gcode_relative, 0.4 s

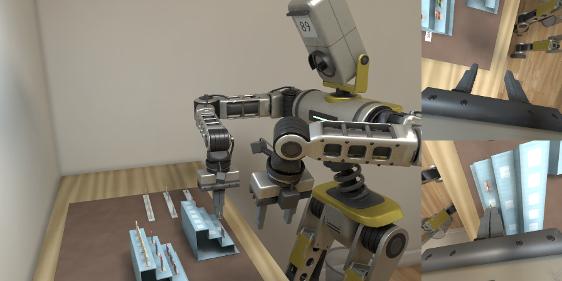R 425 -53 102, 1 0 -100, 99 -16 1, 0. L 444 243 221, -9 -33 -94, -98 18 3, 52. Base. Camera 856 816 605, -41 -86 -29, -90 43 -2

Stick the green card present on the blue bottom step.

T1 G91 G1 X0.2 Y-0.4 Z-16.0 A0.0 B0.0 C0.0 S0.1
